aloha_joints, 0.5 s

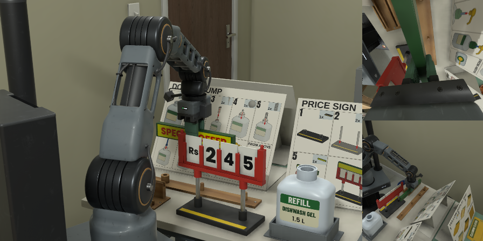R joints -32 24 94 0 62 104, 461 255 190, 0 1 -100, 95 32 0, 17. Torso joints 489. Camera -455 -869 663, 59 76 -29, 79 -62 -2
[-0.564, 0.419, 1.639, 0.005, 1.081, 1.808, 0.18, 0.489]

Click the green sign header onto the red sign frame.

[-0.405, 0.150, 1.791, -0.004, 1.203, 1.684, 0.00, 0.489]
